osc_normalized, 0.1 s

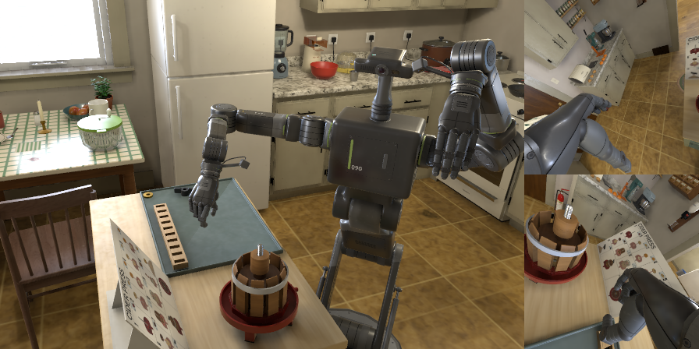R 459 -396 217, 0 1 -100, 99 15 0, 32, tips 15 15 108, 15 79 109, 6 44 74, -10 40 67, -21 39 59. L 530 213 590, 0 0 -100, -100 0 0, 96, tips 15 12 123, 21 -106 124, 4 -106 125, -13 -107 122, -28 -104 102. Base. Camera 1484 210 999, -82 -35 -46, -40 91 3

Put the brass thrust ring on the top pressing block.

[-0.080, -0.120, -0.044, -0.010, -0.011, -0.107, 0.33, 0.000, 0.000, 0.000, 0.000, 0.000, 0.000, 0.000, 0.000, 0.000, 0.000, 0.000, 0.000, 0.000, 0.000, 0.000, 0.000, 0.000, 0.000, 0.000, 0.000, 0.000, -1.00, 0.000, 0.000, 0.000, 0.000, 0.000, 0.000, 0.000, 0.000, 0.000, 0.000, 0.000, 0.000, 0.000, 0.000, 0.000, 0.000, 0.000, 0.000]
